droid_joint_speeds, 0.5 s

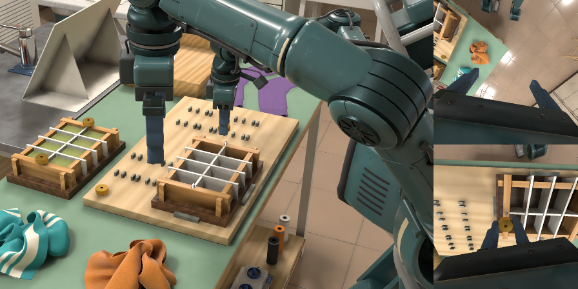R joints 68 94 -68 118 -88 90 -147, 330 -440 137, -1 -1 -100, 17 99 -1, 29. L joints 146 14 -127 64 -35 101 -142, 469 117 447, 0 0 -100, 0 100 0, 110. Torso joints 361. Base. Camera 438 844 867, -6 -85 -52, -100 5 3

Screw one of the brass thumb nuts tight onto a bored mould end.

[-0.06, 0.02, -0.06, 0.03, -0.04, -0.10, -0.04, 1.00, 0.00, 0.00, 0.00, 0.00, 0.00, 0.00, 0.00, 0.00, 0.000, 0.000, 0.000, 0.000]
